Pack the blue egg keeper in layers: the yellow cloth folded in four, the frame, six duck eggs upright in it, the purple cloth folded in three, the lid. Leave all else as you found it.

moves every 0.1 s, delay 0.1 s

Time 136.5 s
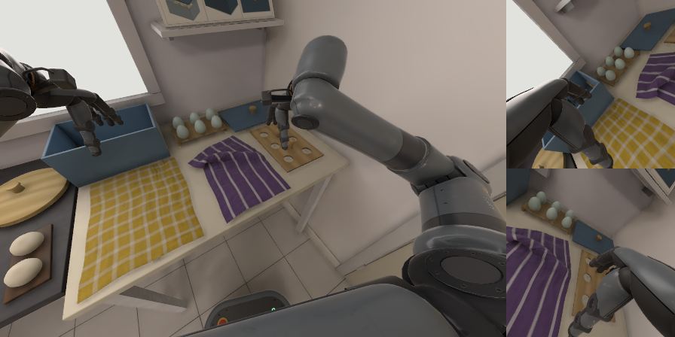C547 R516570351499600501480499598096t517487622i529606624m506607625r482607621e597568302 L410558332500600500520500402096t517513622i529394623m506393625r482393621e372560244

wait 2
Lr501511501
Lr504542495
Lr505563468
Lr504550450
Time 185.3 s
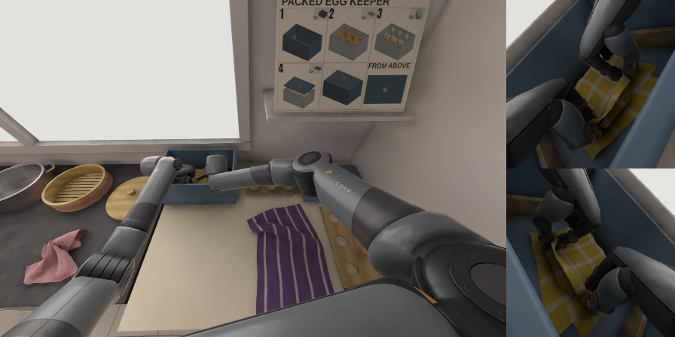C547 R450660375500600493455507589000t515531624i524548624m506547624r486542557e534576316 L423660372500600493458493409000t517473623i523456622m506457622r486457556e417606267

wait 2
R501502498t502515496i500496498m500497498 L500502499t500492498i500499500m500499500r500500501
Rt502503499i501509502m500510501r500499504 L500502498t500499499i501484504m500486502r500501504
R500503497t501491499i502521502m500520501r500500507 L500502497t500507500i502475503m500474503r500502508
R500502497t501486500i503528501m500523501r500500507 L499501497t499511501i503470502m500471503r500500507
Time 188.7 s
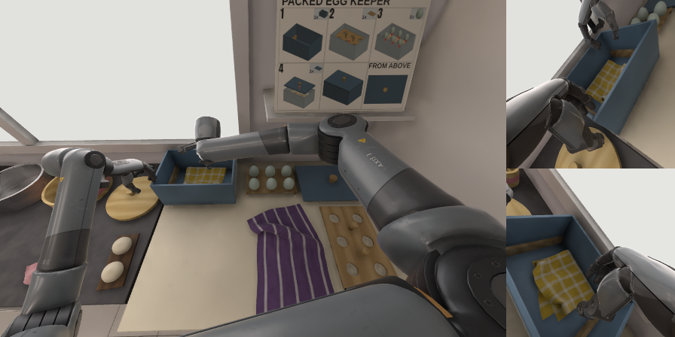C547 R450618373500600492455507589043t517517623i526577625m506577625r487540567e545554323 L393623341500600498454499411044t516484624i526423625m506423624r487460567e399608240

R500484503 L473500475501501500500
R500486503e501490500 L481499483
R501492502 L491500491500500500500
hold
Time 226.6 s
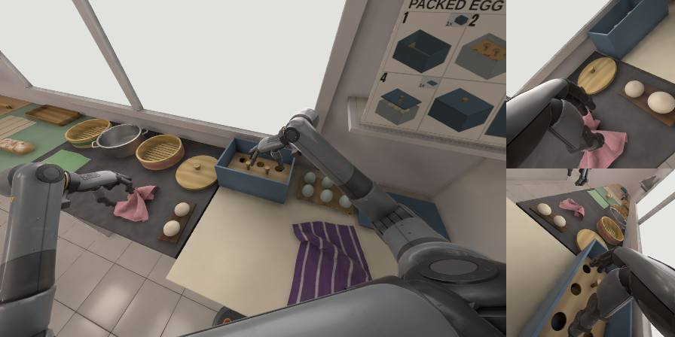C547 R514617364503600506405501532095t517490623i528600625m506603625r487540568e588598288 L382623331500600500452500412044t516484624i526423625m506423624r487460567e397607234

R538514496508512505500t500511500i499490499m500489499e521513458
R544515495508514506500t500511500i500497500m500489500e520514451
R546513495508514506500t500505500i500496500m500495500e517511449
R547510495507515506500t500506500m500495500e514508451
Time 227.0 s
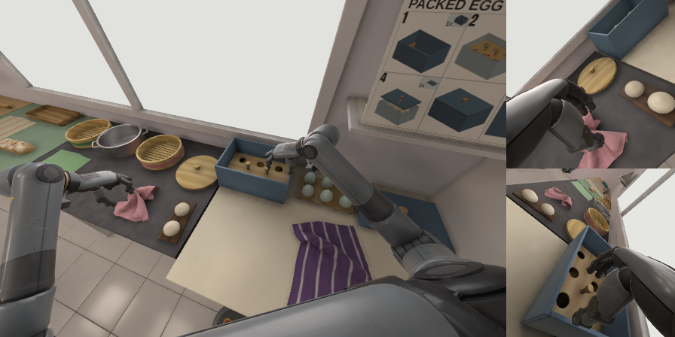C547 R530622362497598517413489548067t517505624i527588625m506588625r487541567e596604268 L382623331500600500452500412044t516484624i526423625m506423624r487460567e396607234

R548507495506515507500i500497500m500499500r500500499e510506453
R548506496505515507500t500501500m500498500r500499500e506505457
R548506496504515507500t500503500i500498500m500498500e502504462
R540514496503512505500t500509500i500495500m500495500r500500498
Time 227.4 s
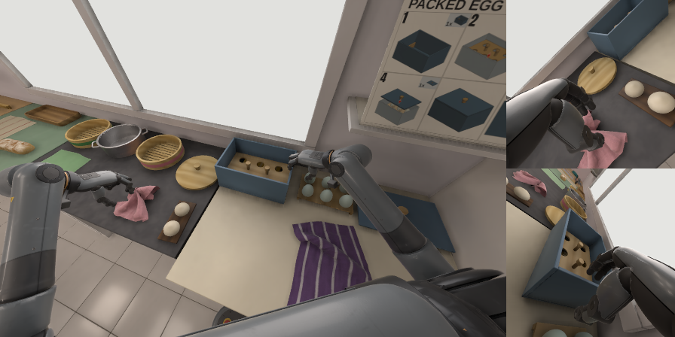C547 R548625361493596526425477562061t517508624i527585625m506586625r487540566e599605254 L382623331500600500452500412044t516484624i526423625m506423624r487460567e397607234

R527526497502508503500t500501500i500501500m500499500r500501500
R514532499501505502500i500502500m500501500
R505529500r500500501
R500519500
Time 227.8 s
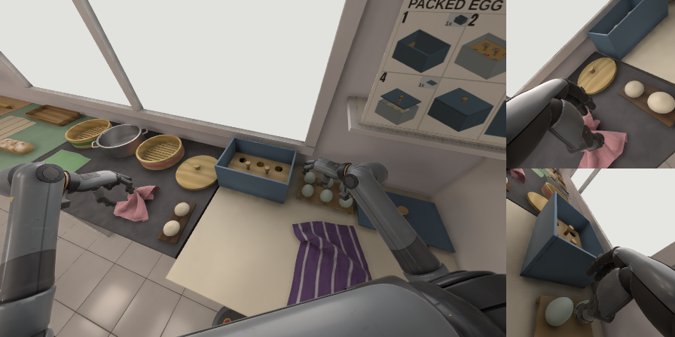C547 R561634360490595531436471571056t517511624i527584625m506584625r487541566e597607243 L382623331500600500452500412044t516484624i526423625m506423624r487460567e397607234

R499508500
hold
hold
hold
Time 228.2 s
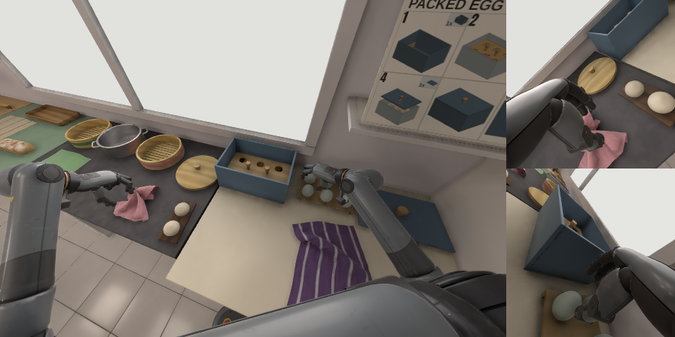C547 R561639360491595531436471571058t517509624i527584625m506584625r487540567e596608242 L382623331500600500452500412044t516484624i526423625m506423624r487460567e397607234

R500500500
R500506500
R500515499
R500523498
R501527498
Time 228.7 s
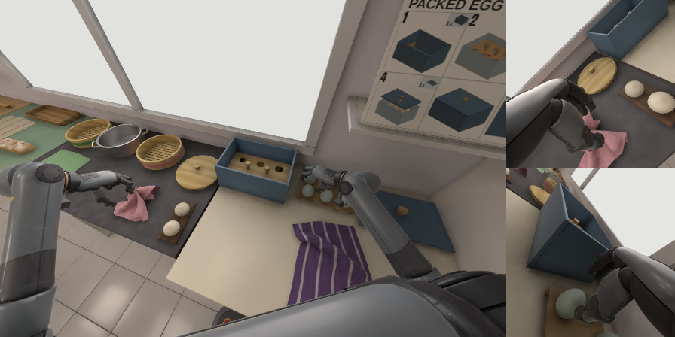C547 R561643360491595531436471571058t517509624i527584625m506584625r487540567e596608242 L382623331500600500452500412044t516484624i526423625m506423624r487460567e397607234

R501525499
R500520499
R500513500
hold
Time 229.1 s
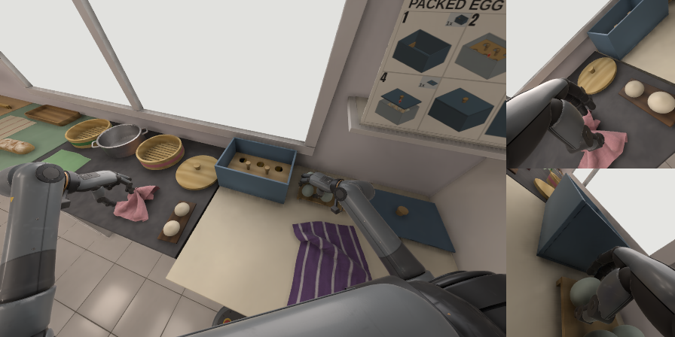C547 R561653359491595531436471571058t517509624i527584625m506584625r487540567e594610241 L382623331500600500452500412044t516484624i526423625m506423624r487460567e397607234

hold
hold
Rt500505500i500495500m500495500
hold
Rt500505500i500495500m500495500
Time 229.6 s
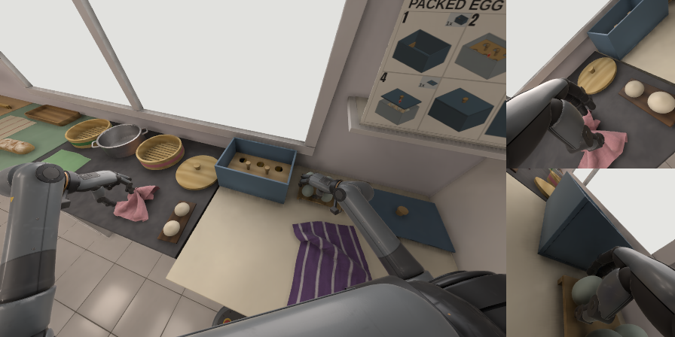C547 R561653359491595531436471571054t517511624i527582625m506582625r487540567e594610241 L382623331500600500452500412044t516484624i526423625m506423624r487460567e397607234

Rt500504500i500495500m500495500
Rt500499500i500495500m500495500
Ri500495500m500495500
Ri500499500m500498500
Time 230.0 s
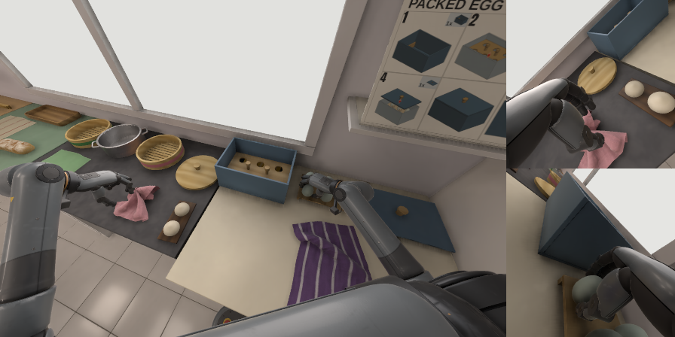C547 R561653359491595531436471571046t517513624i526576625m506576625r487540567e594610241 L382623331500600500452500412044t516484624i526423625m506423624r487460567e397607234

Rt500506500i500499500
Rt500511499i500497500m500497499r500500497
Rt500515498i500494499m500494498
R500494500t501513498r500500497
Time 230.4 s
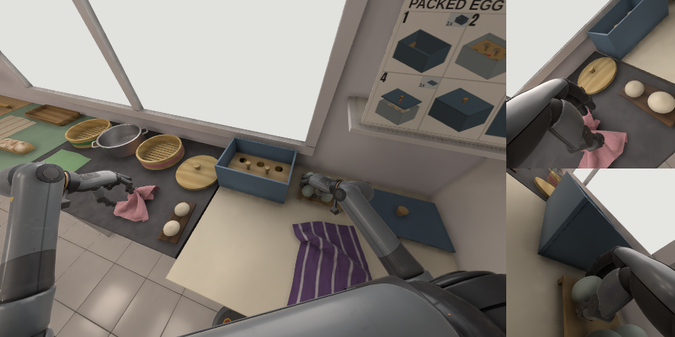C547 R561653359491595531436471571044t517515624i526576625m506575625r487541565e594610241 L382623331500600500452500412044t516484624i526423625m506423624r487460567e397607234

R500482500t501514498i499492499m500492498r500500497
R499467501r500500497e503497501
R498455501r500500497e505496503
R492449502r500500497
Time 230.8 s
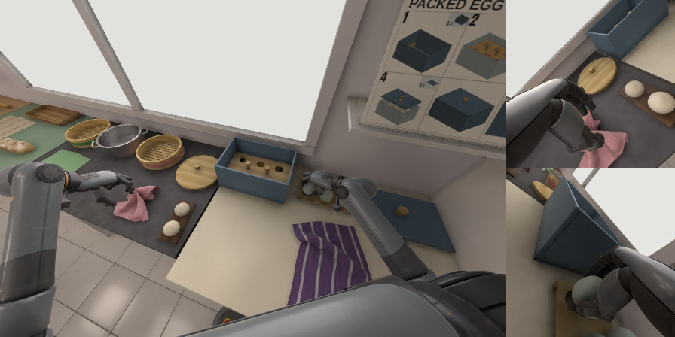C547 R561646359491595531436471571042t517515624i526575625m506575624r487541562e595609241 L382623331500600500452500412044t516484624i526423625m506423624r487460567e397607234

R485449504500499500500
R476454507500498500500r500501498
R466461509500497500500
R458469510500496500500
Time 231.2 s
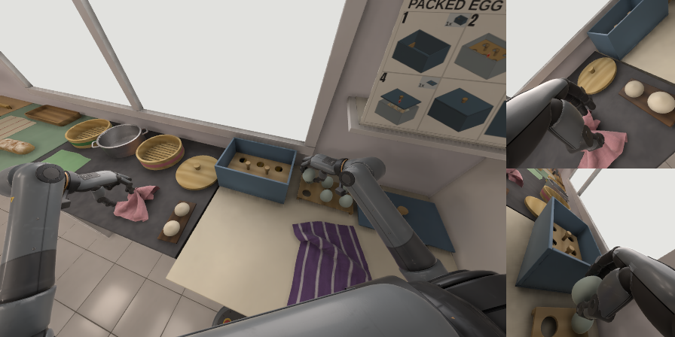C547 R553623361490595530435471570042t517515624i526574625m506574624r487541558e597608250 L382623331500600500452500412044t516484624i526423625m506423624r487460567e397607234

R453476511500496500500r500501498
R450482513500496500500
R450488516500495500500
R450493519500495500500e476503538
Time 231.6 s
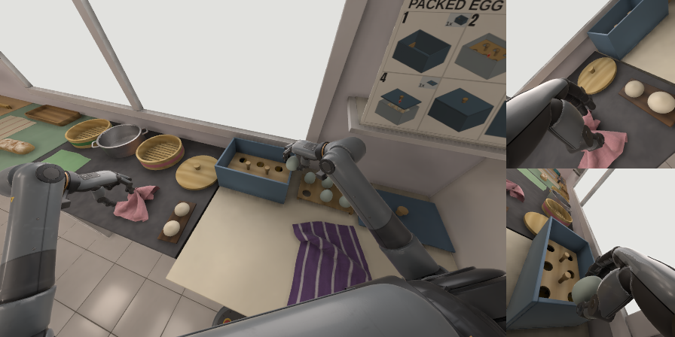C547 R532614367488595529431471566042t517515624i526574625m506574624r486542556e591608266 L382623331500600500452500412044t516484624i526423625m506423624r487460567e397607234

R451496523501495501500
R453499527501495501500
R457504530501495500500
R460508534500496500500
